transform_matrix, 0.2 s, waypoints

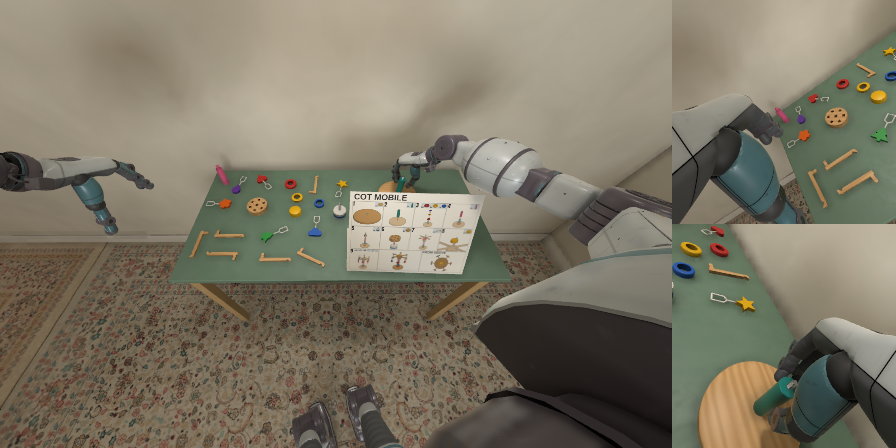R 722 -543 99, 1 0 -100, 93 37 1, 33, tips 21 31 153, 34 86 155, 9 85 154. L 660 332 358, 1 0 -100, -92 39 0, 119, tips 22 14 152, 30 -130 154, 6 -130 154. Base. Head -20 54. Camera 145 -25 776, 55 -20 -81, -34 -94 0
right matrix: -0.370 0.929 0.006 0.722 0.929 0.370 0.002 -0.543 0.000 0.006 -1.000 0.099; gripper: 0.033; thumb: 0.021 0.031 0.153; index: 0.034 0.086 0.155; middle: 0.009 0.085 0.154
left matrix: -0.388 -0.922 0.005 0.660 -0.922 0.388 0.003 0.332 -0.005 -0.004 -1.000 0.358; gripper: 0.119; thumb: 0.022 0.014 0.152; index: 0.030 -0.130 0.154; middle: 0.006 -0.130 0.154
base: 0.000 0.000 0.000
head: -0.347 0.944

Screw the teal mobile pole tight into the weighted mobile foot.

right matrix: -0.555 0.832 -0.003 0.723 0.832 0.555 0.005 -0.544 0.006 0.000 -1.000 0.099
left matrix: -0.388 -0.922 0.006 0.660 -0.922 0.388 0.003 0.333 -0.005 -0.004 -1.000 0.358
